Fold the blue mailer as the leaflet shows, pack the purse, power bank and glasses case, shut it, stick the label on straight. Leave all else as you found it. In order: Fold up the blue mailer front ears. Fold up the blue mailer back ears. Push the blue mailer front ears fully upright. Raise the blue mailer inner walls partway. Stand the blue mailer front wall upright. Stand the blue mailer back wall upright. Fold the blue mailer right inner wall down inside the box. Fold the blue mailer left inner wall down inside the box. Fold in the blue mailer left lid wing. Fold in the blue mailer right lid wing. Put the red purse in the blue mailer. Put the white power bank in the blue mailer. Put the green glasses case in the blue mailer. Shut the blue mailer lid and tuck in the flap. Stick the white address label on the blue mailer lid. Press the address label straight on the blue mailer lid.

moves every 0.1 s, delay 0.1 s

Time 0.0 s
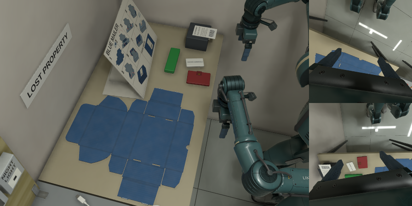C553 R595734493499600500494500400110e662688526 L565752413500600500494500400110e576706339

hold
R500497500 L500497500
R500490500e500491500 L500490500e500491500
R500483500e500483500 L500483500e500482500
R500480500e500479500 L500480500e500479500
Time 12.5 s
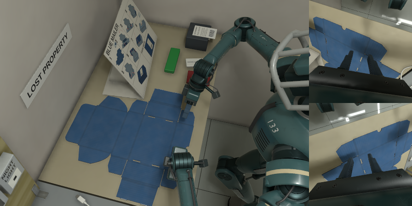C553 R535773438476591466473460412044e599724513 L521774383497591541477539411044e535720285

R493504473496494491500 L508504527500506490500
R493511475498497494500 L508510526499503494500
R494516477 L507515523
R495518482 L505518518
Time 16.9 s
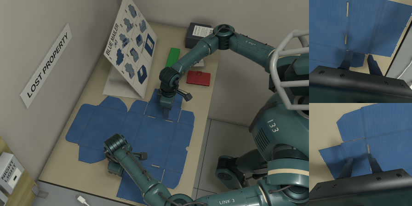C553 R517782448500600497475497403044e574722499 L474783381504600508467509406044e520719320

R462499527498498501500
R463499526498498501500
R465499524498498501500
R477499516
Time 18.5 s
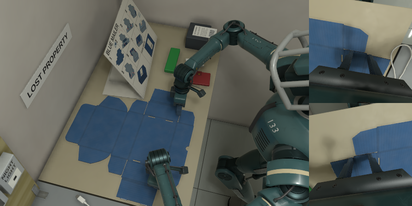C553 R533785452499600491479491403044e587724507 L511787369503600508466509407044e529720295

R516513493 L515513497
R505509497e500500500 L505509500
hold
L502506500500501498500
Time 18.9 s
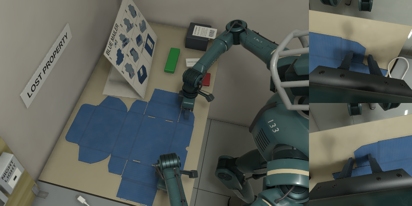C553 R539788450498600492479492403045e590725509 L516789368503600508465508407044e530720292

hold
hold
R501503497 L503503504
R500501495 L504501507
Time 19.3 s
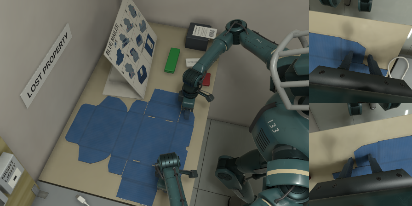C553 R539788450498600492479492403045e590724509 L516789368503600507465508407044e530720292

R500501493 L505501509
R500501493 L504501508501499499500
R506501494 L508501504
R512501495 L514501501
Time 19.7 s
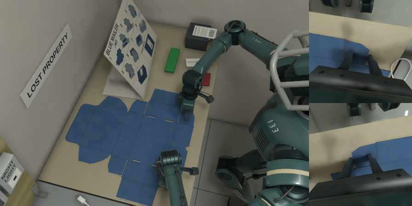C553 R539788448499600492479492403045e588725508 L518789370503600507466508406044e529720294

R517501494 L519501499
R517501494 L518501499
R511501496 L511501501
L506501502
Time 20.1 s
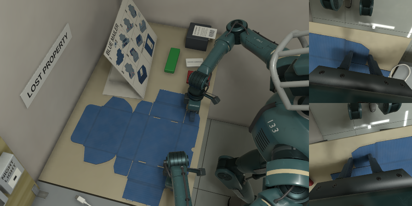C553 R544788447499600493479492403045e591725510 L523789369503600507466508406044e530720292

hold
hold
R500499497498501507500 L501499502505500505500
R500497497498502515500 L501497503510499512500
R500494496497502519500 L501494503513498515500
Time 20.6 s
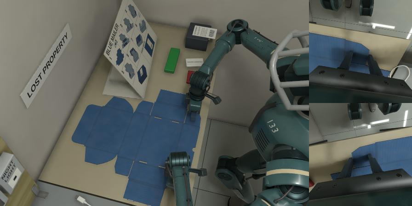C553 R545788446495600492478491403045e593725511 L524789369501600509466508406044e531721291

R498491495497502519500 L501491504513498515500
R497489495497503519500 L500490505513497515500
R497489494497505519500 L500490506513495515500
R496489494497508516500 L499489507510492511500
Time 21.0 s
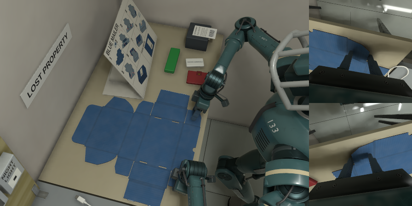C553 R545785446469595492477484404045e602725514 L524786369478594524467516407045e538722282

R495489493497510511500 L499488508507490507500
R494489493496509505500 L499489510506492502500
R495489491494505500500 L501490510505495497500
R496489489490500494500 L502489511506499490500e498492501
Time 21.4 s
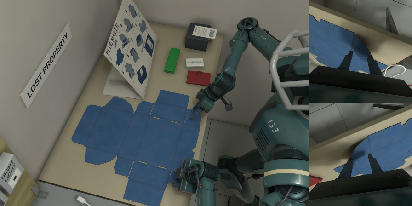C553 R544780445453588495468478408045e604726515 L524781371464588530477522405044e539723280

R496489489487497490500 L503488511506503485500e499486499
R496488487486494489500 L504488513505507483500e498490499
R496488486488492489500 L505488514504509484500e496495503
R497492490492494493500 L503492510503507490500e497497502
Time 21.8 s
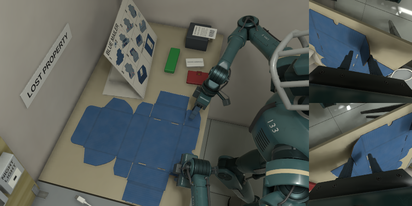C553 R543775440465591479467467412045e603723515 L525777376482591537479533408044e538719281

R499497496497497498500 L501497504
hold
hold
hold
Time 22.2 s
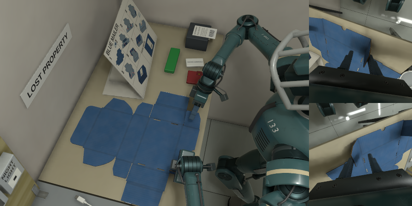C553 R542773438471591471470463412045e602723515 L526775378492591540477537410044e537718282

hold
R496498488495496495500 L503498510501504494500
R492497477492492491500 L506497520503508488500
R490500472493492491500 L506499526502508488500
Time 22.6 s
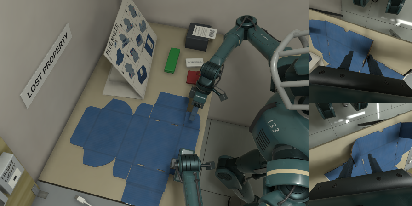C553 R541773434477591466472460413045e600723514 L527774381499591541476540411044e536719283

R492505472496494492500 L507504527499506491500
R493511474498497495500 L508511525499503495500
R494516477 L507517522
R495519483e486508490 L505519517e493507517
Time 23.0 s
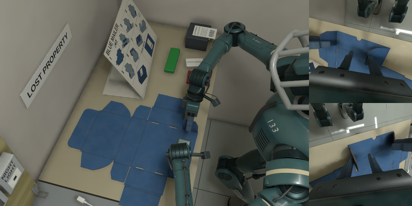C553 R538776423489591459474458413044e588726508 L530777392512591541474542413044e529721294

R496519488 L504518513
R497514493 L502514508
R499510496 L501510504
L500505501
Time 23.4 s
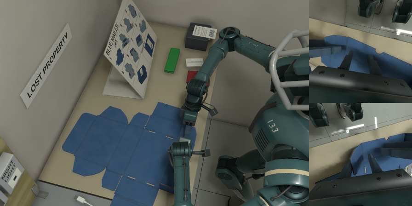C553 R536782418488591459474458413044e583730504 L532784397512590541474543413044e527725299

R501500501501500500500 L499500498499500500500
R502490509507500498500 L497490491493500502500
R504482518513500496500 L494482483486499504500
R504484530516500496500 L488484473484500505500
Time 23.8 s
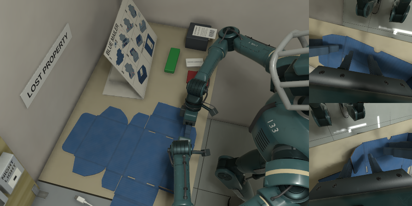C553 R537781421490593465474464411044e582729503 L531782394510593535474536411044e527724300

R501492539515500496500 L480492467485500504500
R487502539513500496500 L468502474488500503500
R472508533510500497500 L459508487490500503500
R462510530506499498500 L452510494493501502500e494498514
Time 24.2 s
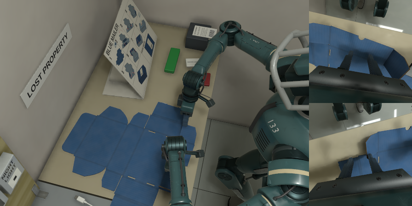C553 R534778435496599485472484405044e582722505 L520780383505599516472516405044e526717300

R460508529503498499500 L450508496497502501500e495497512
R459506528502498499500 L450506496499502500500
R459506528502498500500 L450505497499502500500
R458506529501498500500 L450506497499502500500
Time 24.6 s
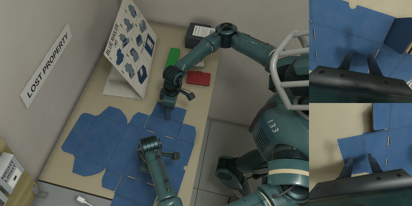C553 R517782448498599489474489404044e577722501 L499783381504599510470511405044e524717305

R459506529501498500500 L450506497499503501500
R460506527501498500500 L452506496
R464506524501498500500 L457507497499502501500
R475509516501498501500 L470511499
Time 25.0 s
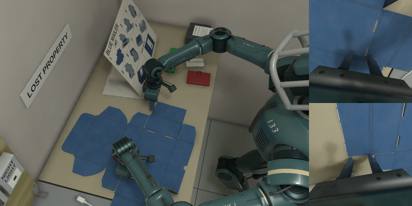C553 R501785460500599490477490403044e571723495 L479786380505599509467510406044e521719314

R487512507501499501500 L485513501
R495509501 L495509501
R498504500
hold
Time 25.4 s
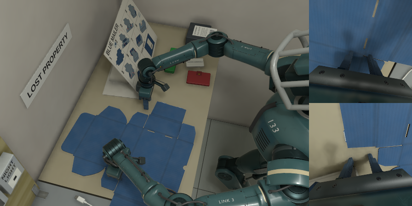C553 R496788463500600491478491403044e567724490 L473789380504600508465509407044e520721321

hold
R500494500 L501497500
R499488497 L499490497e498491498
R494489483500502500500 L488490487500502500500
R489496469500504500500 L477495476500505500500
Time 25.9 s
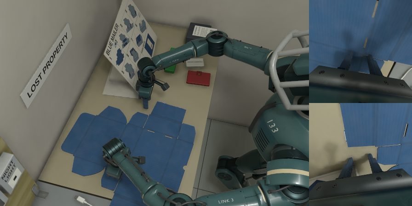C553 R495786462499600491478491403044e567723490 L473787380504600508465509407044e520720321

R487502464500505500500 L474502472500506500500
R489505469500505500500 L478504476500505500500
R493509480 L486507486
R496511490500501501500 L494511495
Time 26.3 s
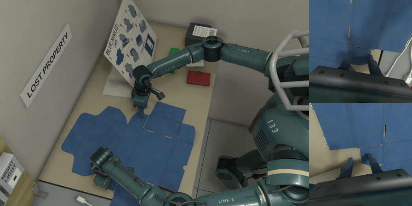C553 R491786449499600491472491404044e561723482 L463787369505600507459509409044e520720321

R499508497
L500502500
hold
hold
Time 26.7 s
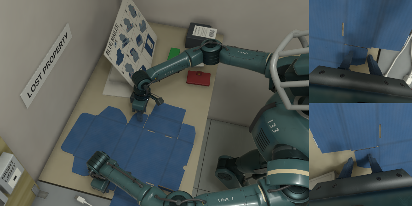C553 R490788447498600492471491405045e560724480 L462789368505600507458509410044e520721323

hold
R499502495 L501501503
R498501492 L502501506
R497501491 L502501507
R499501496 L503501506
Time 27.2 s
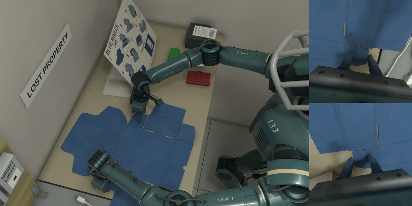C553 R489788445498600492471492405045e559724479 L462790369505600507459508409044e520721323

R502501503499498500500 L509501510501499500500
R506501510499497500500 L516501515501498500500
R508501515499496500500 L521501519501497499500
R509501517499495500500 L522501521502497499500
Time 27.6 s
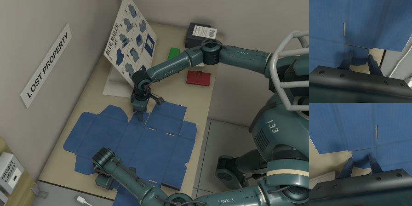C553 R491788448499600492473492404045e560724480 L466790372504600506461507408045e520721321

R509501516499495500500 L521501521502497499500e500497497
R510501516499496500500 L521501521502497499500
R509501517498496500500 L522501521502497499500
R508501515498496500500 L521501519502497499500
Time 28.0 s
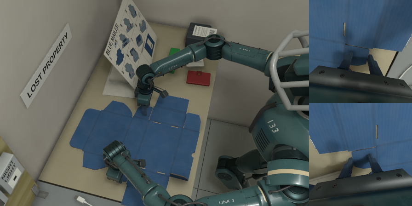C553 R495788456499600492478492403045e564724486 L473790378503600506466507406045e520720320

R506501509499497500500 L514501514
L507501509
hold
hold
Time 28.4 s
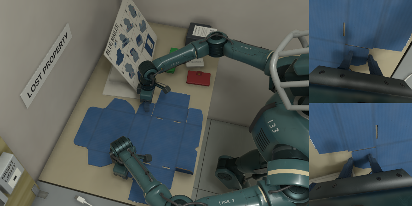C553 R497788460499600492481492402045e567724490 L478790382503600506469507405045e520720319

R500500497498500507500 L501499504506500505500
R500498496498501515500 L501497504510499512500
R500495496497502519500 L501494504512499515500
R500492495496502519500 L501491504513498515500
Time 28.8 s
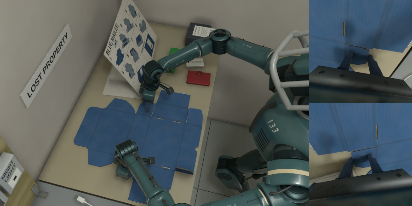C553 R497787460486599492481489402045e571724494 L478789382492599514469511406044e521720314

R499490494496503520500 L500489506513497516500
R498489493496504519500 L501489507513495515500
R497488492497507515500 L501488508510492511500
R496488491497510510500e505498504 L500488509508489507500
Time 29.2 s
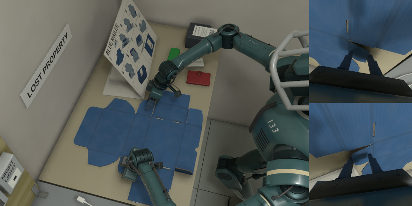C553 R496783459460591491478481404045e581725503 L477785382469591528472519406044e526720301

R496489490495509505500e499496500 L500488510506491502500
R496489489493505500500 L502490511506495497500
R496489487490500494500 L504490513506500490500
R497489487487497490500 L504489513507504485500
